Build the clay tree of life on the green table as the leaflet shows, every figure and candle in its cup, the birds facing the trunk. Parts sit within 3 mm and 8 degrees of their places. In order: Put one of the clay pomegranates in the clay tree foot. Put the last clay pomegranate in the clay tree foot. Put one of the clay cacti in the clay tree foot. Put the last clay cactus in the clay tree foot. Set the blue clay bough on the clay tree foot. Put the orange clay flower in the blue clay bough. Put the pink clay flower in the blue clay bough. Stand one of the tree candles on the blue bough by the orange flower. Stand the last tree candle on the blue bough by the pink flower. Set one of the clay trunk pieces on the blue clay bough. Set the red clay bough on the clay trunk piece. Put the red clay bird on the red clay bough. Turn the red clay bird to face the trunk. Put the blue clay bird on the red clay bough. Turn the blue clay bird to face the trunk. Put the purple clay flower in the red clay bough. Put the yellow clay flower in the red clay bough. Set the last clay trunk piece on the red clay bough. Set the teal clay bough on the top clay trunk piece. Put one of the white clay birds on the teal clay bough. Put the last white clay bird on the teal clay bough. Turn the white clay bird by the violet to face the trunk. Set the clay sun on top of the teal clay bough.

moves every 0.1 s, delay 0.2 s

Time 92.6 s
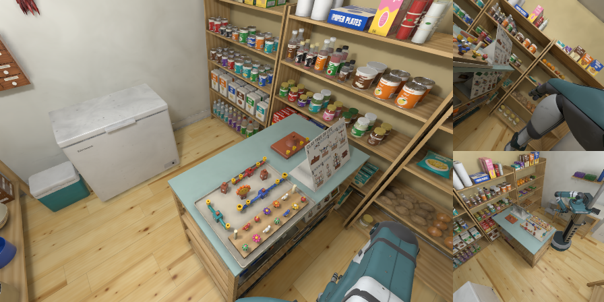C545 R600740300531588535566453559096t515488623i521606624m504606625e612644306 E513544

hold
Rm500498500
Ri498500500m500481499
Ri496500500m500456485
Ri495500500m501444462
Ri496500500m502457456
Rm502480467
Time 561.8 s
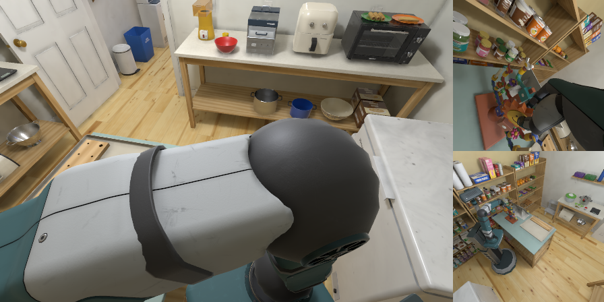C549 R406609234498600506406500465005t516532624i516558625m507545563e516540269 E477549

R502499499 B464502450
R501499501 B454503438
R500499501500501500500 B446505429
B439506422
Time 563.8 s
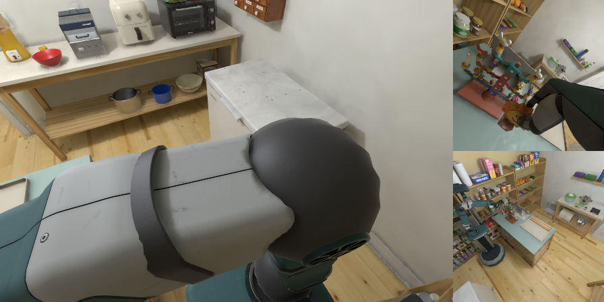C549 R406609234498600505406500465005t516532624i516558625m507545563e516540269 E477549

hold
R500499500
hold
hold
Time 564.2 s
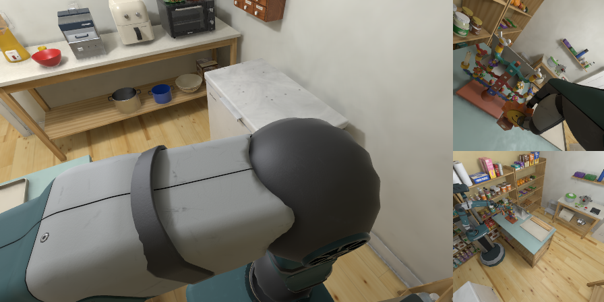C549 R406609234498600505406500465005t516532624i516558625m507545563e517540269 E477549

hold
B500500500 E505500
E521500
E547500
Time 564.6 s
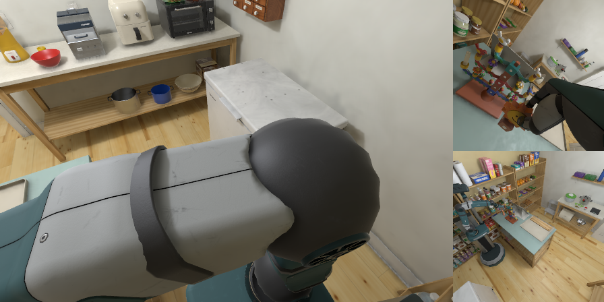C549 R406609234498600505406500465005t516532624i516558625m507545563e516540269 E477549

E576500
E604500
E629500
E649500
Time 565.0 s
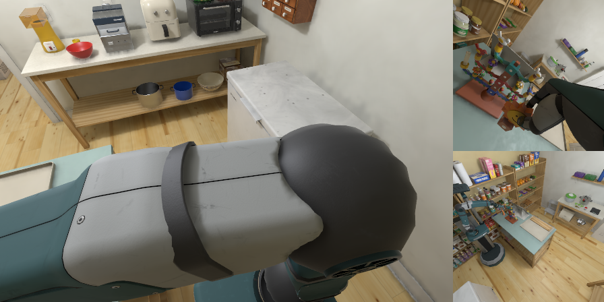C549 R407609245499600505403500476005t516532624i516558625m507545563e521540267 E483549

E663500
E671500
E671500
E665500
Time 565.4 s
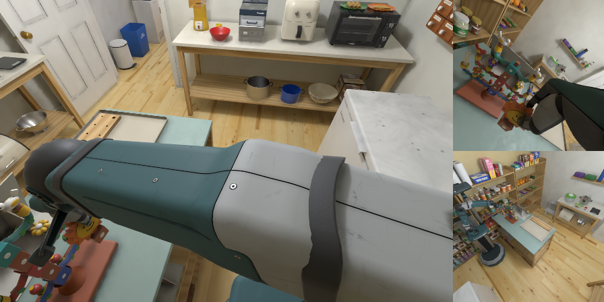C549 R436609299502600505408500538005t516532624i516558625m507545563e540540249 E520549

E653500
E634500
E610500
E581500
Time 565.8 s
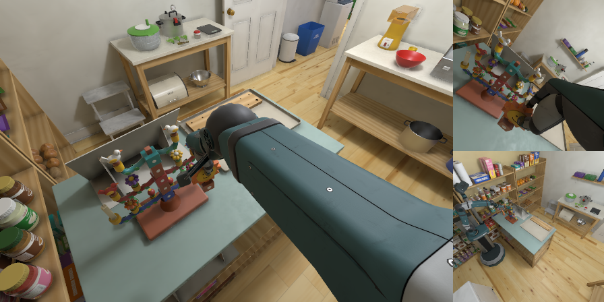C549 R498609326505600502455500589005t516532624i516558625m507545563e545540220 E561549

E550500
hold
hold
hold
